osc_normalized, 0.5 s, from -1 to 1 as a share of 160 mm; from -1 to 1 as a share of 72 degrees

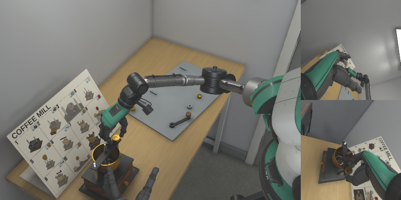R 580 -230 193, 0 -1 -100, 85 52 -1, 30, tips 15 24 124, 23 70 125, 6 69 125, -10 40 66, -21 39 60. L 499 56 396, -4 -98 17, -99 6 12, 96, tips 15 12 123, 21 -106 124, 4 -106 125, -13 -107 122, -28 -104 102. Base. Camera 448 534 1096, 1 -73 -69, -100 -1 0

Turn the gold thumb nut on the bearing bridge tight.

[0.002, 0.001, 0.001, 0.001, -0.004, 0.017, 0.38, 0.000, 0.000, 0.000, 0.000, 0.000, 0.000, 0.000, 0.000, 0.000, 0.000, 0.000, 0.000, 0.000, 0.000, 0.000, 0.000, 0.000, 0.000, 0.000, 0.000, 0.000, -1.00, 0.000, 0.000, 0.000, 0.000, 0.000, 0.000, 0.000, 0.000, 0.000, 0.000, 0.000, 0.000, 0.000, 0.000, 0.000, 0.000, 0.000, 0.000]
